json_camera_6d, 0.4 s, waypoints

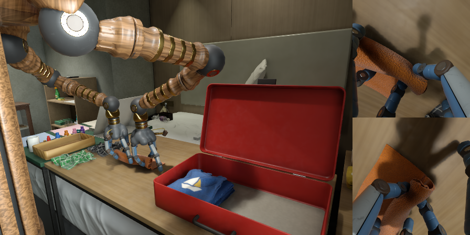R -150 219 1121, 8 96 27, -74 24 -63, 14, tips 0 -15 178, 115 0 177, 1 19 179, -116 0 177. L -307 203 1216, 8 96 26, -74 23 -63, 12, tips 0 17 178, 115 0 177, 1 -15 178, -116 0 177. Base. Camera 502, -4 -97 -23
{"right": {"position": [-0.150, 0.219, 1.121], "rotation": [0.666, 0.148, -0.731, -0.741, 0.238, -0.628], "gripper": 0.014, "thumb": [0.000, -0.015, 0.178], "index": [0.115, 0.000, 0.177], "middle": [0.001, 0.019, 0.179], "ring": [-0.116, 0.000, 0.177]}, "left": {"position": [-0.307, 0.203, 1.216], "rotation": [0.670, 0.142, -0.728, -0.738, 0.235, -0.633], "gripper": 0.012, "thumb": [0.000, 0.017, 0.178], "index": [0.115, 0.000, 0.177], "middle": [0.001, -0.015, 0.178], "ring": [-0.116, 0.000, 0.177]}, "base": [0.000, 0.000, 0.000]}

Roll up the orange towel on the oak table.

{"right": {"position": [-0.150, 0.215, 1.120], "rotation": [0.667, 0.148, -0.730, -0.743, 0.067, -0.666], "gripper": 0.000, "thumb": [0.000, -0.007, 0.174], "index": [0.116, 0.000, 0.177], "middle": [0.000, 0.005, 0.172], "ring": [-0.116, 0.000, 0.177]}, "left": {"position": [-0.307, 0.199, 1.216], "rotation": [0.670, 0.143, -0.729, -0.741, 0.075, -0.667], "gripper": 0.000, "thumb": [0.000, 0.010, 0.175], "index": [0.115, 0.000, 0.178], "middle": [0.000, -0.005, 0.172], "ring": [-0.116, 0.000, 0.177]}, "base": [0.000, 0.000, 0.000]}
